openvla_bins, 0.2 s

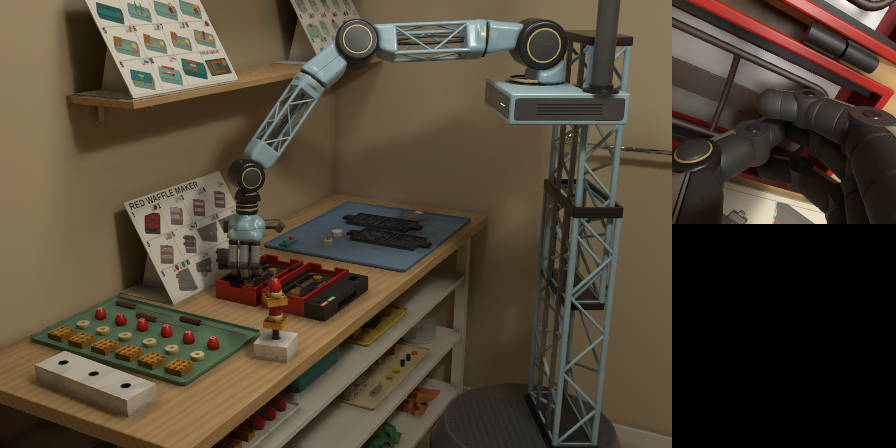R -240 141 2162, -1 97 23, -11 23 -97, 0, tips 0 -10 173, 30 -11 159, 0 8 175, -30 -11 159. Camera 825, 0 -96 -29

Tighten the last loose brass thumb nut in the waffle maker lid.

129 126 127 128 128 128 18 128 127 128 128 126 126 128 129 128 128 126 126
